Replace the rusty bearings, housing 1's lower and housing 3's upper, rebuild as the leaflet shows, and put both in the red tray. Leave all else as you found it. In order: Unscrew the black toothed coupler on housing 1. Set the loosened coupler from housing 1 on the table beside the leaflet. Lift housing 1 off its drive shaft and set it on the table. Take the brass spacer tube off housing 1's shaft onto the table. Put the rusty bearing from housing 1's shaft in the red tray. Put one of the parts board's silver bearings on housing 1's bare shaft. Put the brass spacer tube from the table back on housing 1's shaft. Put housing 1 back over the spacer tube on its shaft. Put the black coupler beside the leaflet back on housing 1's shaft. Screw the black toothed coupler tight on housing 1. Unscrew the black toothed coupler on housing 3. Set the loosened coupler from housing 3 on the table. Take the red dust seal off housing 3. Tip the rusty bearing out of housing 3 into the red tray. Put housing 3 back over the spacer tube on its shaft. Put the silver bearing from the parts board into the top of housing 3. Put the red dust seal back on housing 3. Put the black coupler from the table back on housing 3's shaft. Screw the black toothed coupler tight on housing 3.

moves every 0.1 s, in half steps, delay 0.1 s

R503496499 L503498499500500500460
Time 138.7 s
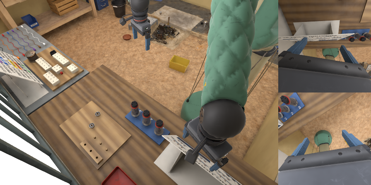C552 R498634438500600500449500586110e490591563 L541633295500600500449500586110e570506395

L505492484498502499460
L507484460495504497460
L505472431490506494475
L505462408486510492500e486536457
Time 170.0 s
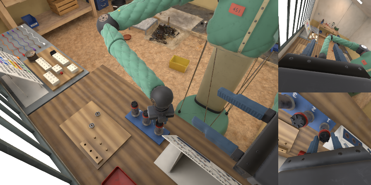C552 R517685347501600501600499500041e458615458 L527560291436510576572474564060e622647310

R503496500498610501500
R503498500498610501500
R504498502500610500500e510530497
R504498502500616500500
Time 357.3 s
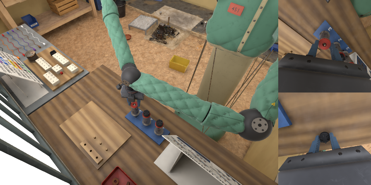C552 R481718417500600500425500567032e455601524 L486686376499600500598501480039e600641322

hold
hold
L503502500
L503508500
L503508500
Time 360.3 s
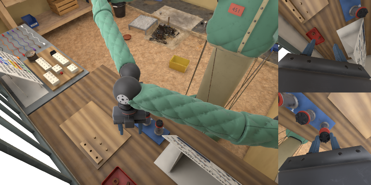C552 R486681376500600500401500486032e450589492 L485651321497598482600504503060e610616303

L504496499
R504498499
hold
hold
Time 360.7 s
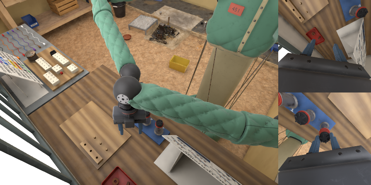C552 R486681376500600500401500486032e450588491 L486651320497598482600504503060e610616303

hold
hold
hold
R504506502
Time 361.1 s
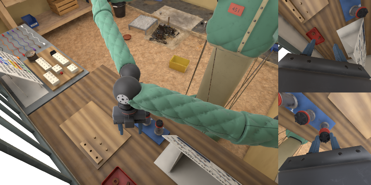C552 R486681376500600500401500486032e450588492 L485651320497598482600504503060e610616303

R504516502
R504516502
R503510500
hold
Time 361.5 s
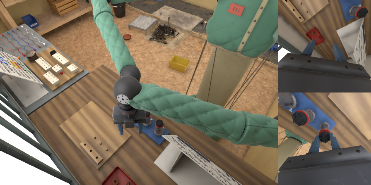C552 R486685376500600500401500486032e450590491 L485651320497598482600504503060e610616303

R503500500
hold
hold
R503500500500546500500
R503500500500592500500
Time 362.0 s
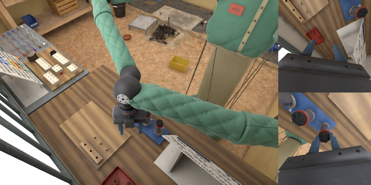C552 R486685376500600500400500499032e450591491 L485651320497598482600504503060e610616303

R503500500500608500500e501516494
R503500500500608500500
R503500500500608500500
R504500502500608500500e502518496
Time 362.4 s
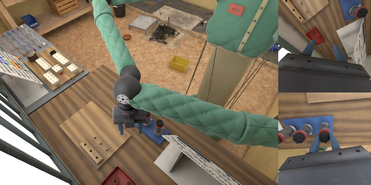C552 R486685376500600500430500571032e450593492 L485651320497598482600504503060e610616303

R504500502500610500500
R503500500500608500500e501514494
R501500502500612500500
R501500502500608500500
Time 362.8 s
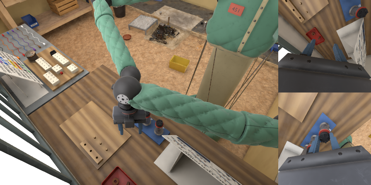C552 R486685376500600500504500600032e450596493 L485651320497598482600504503060e610617303

R504500502500610500500
R504500502500612500500e502516493
R503500500500612500500
R503500500500610500500
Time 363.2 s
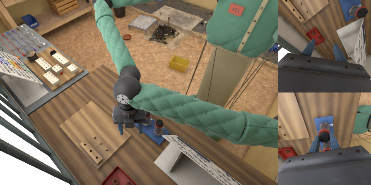C552 R486685376501600499576500566032e451598494 L485651320497598482600504503060e610616303

R503500500501610502500e502518490
R503500500503610500500
R503500500502610499500
R504500502500610500500e504520492
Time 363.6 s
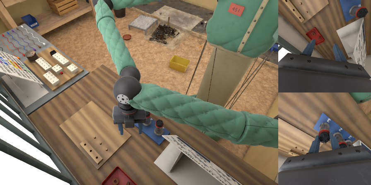C552 R486685376501600500599499490032e451602495 L485651320497598482600504503060e610616303

R504500502500610500500
R504500502501608502500
R504500502500610500500e504520492
R503500500502608499500
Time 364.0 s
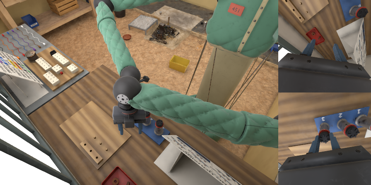C552 R486685376500600499568499427032e451604495 L485651320497598482600504503060e610616303

R503500500502608499500e502516490
R503500500500608500500
R504500502500608500500
R504500502502608499500e504518492
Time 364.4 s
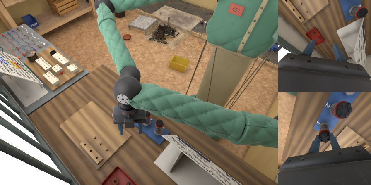C552 R486685376500600499483499401032e452608497 L485651320497598482600504503060e610616303

R503500500502608499500
R503500500503610500500
R504500502501590502515
R504500502500548500508
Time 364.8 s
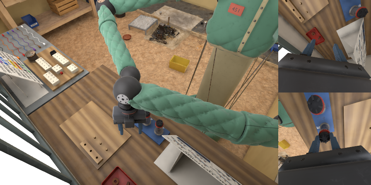C552 R486685376500600500421500439032e453611497 L485651320497598482600504503060e610616303

hold
R503498500
hold
hold
hold
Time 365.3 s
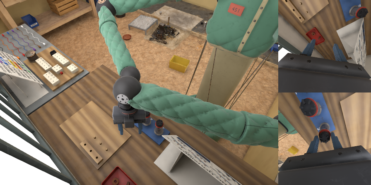C552 R486686376501600500417500444040e453611497 L485651320497598482600504503060e610616303

hold
R503496500501454502500e497492484
R503496500501410502500
R503496500500394500500
R503496500500394500500e497488487
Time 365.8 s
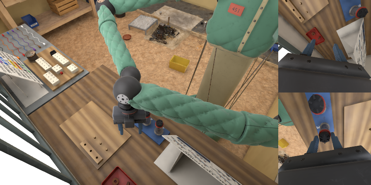C552 R486685376500600500440500420040e452609496 L485651320497598482600504503060e610616303

R503496500498392501500
R504496499500392500500
R504496502500390500500
R503496500500390500500e497488487
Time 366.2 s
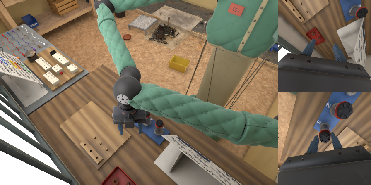C552 R486685376500600500526500403040e452606496 L485651320497598482600504503060e610616303

R503498500500390500500
R503496500500392500500
R504496502500394500500e498492488
R503494500498390501500
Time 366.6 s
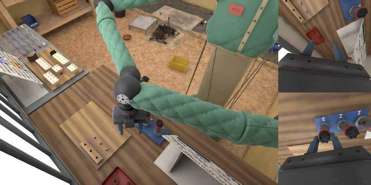C552 R486686376500600500583500444040e451604495 L485651320497598482600504503060e610616303

R503496500498390501500e498490486
R503498500500392500500
R503496500500390500500
R503496500500392500500e497486487
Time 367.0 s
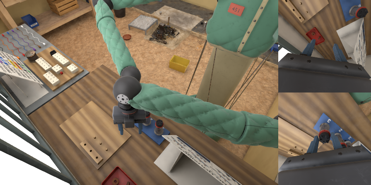C552 R486685376500600500597500523040e451600494 L485651320497598482600504503060e610616303

R503496500500392500500
R503496500500392500500
R503496500500392500500
R503496500500390500500e498490486
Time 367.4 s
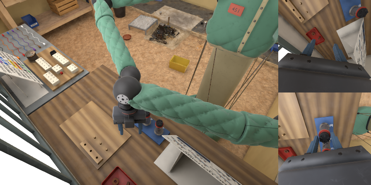C552 R486685376500600500551500586040e450597494 L485651320497598482600504503060e610616303

R503496500500392500500
R503496500498392501500
R504498502500390500500e498492486
R504496502501396502460
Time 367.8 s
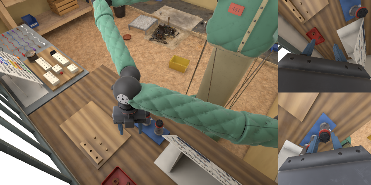C552 R486685376500600499470501596040e450595493 L485651320497598482600504503060e610616303

R503494500500430500500
R503496500500472500500
hold
R503498500500502500500
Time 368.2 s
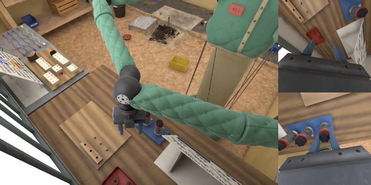C552 R486685376501600500427501568032e450593492 L485651320497598482600504503060e610616303

R503498500500536500500
R503498500500580500500e501510492
R503498500500604500500
R503498500500610500500
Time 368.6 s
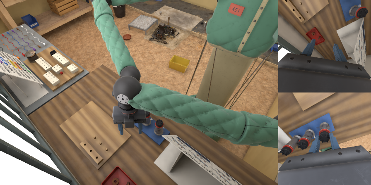C552 R486685376501600500458500591031e450594493 L485651320497598482600504503060e610616303

R503498500501610502500
R503498500501610502500e501514492
R503498500500610500500
R501498502500608500500
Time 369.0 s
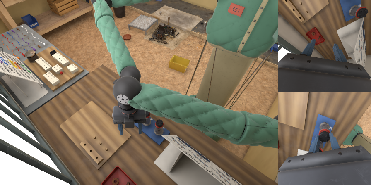C552 R486685376501600500538500593031e450597493 L485651320497598482600504503060e610616303

R501498502501608502500
R504498502501608502500e502516490
R504498502501610502500
R504498502501610502500
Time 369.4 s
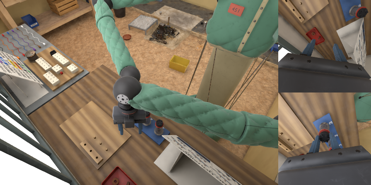C552 R486685376500600499593500536031e451600495 L485651320497598482600504503060e610616303

R503498500502608499500e502518490
R503498500502608499500
R504498502503610500500
R504498502501608502500e502516490
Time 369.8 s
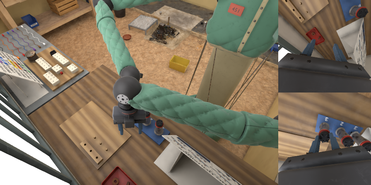C552 R486685376501600499594499466031e451602495 L485651320497598482600504503060e610616303

R504498502500606500500
R504498502502610499500
R504498502502610499500e502514490
R503498500502610499500
